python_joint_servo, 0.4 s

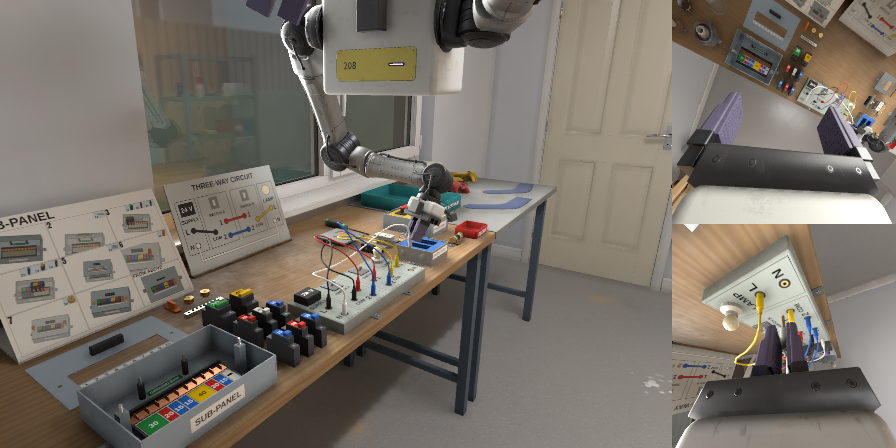R joints -28 6 -86 93 -54 -95 109, -68 49 927, 43 -17 -89, 35 93 -1, 10. L joints 104 35 -84 112 -76 72 4, 468 40 1447, 12 -43 -89, -96 -27 0, 94. Torso joints 768. Base. Camera 1057 553 1336, -79 -54 -29, -56 83 0
right.servo_j([-0.497, 0.107, -1.504, 1.621, -0.941, -1.658, 1.898])
right.gripper.move(0.010)
left.servo_j([1.812, 0.610, -1.472, 1.953, -1.326, 1.248, 0.073])
left.gripper.move(0.094)
torso.move(0.768)
base.move(0.000, 0.000, 0.000)

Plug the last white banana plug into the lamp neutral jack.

right.servo_j([-0.472, 0.022, -1.498, 1.348, -1.020, -1.610, 2.080])
right.gripper.move(0.000)
left.servo_j([1.811, 0.611, -1.472, 1.953, -1.327, 1.247, 0.073])
